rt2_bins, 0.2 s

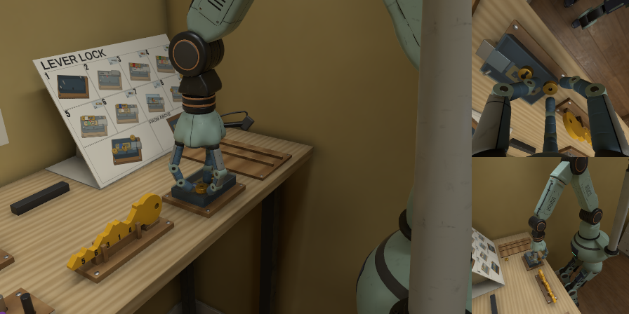R 372 136 59, 0 1 -100, -50 87 0, 36, tips 0 -26 147, 22 13 147, -23 13 147. Base. Camera -184 575 442, 66 -63 -42, -69 -72 0

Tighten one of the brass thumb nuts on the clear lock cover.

0 128 128 128 127 127 213 191 128 128 128 128 128 128 128 128 128 128 128 128
